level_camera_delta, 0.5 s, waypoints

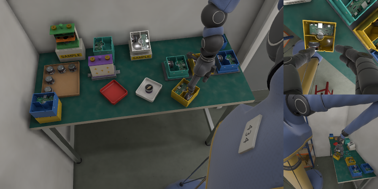R 253 876 602, 0 100 1, 65 0 76, 62, tips 0 -56 177, 15 19 176, -15 37 179. Base. Camera 980, -1 85 52, 100 1 0

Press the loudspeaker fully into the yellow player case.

R502526499500502500536t500495500i500540502m500523499 B500500500
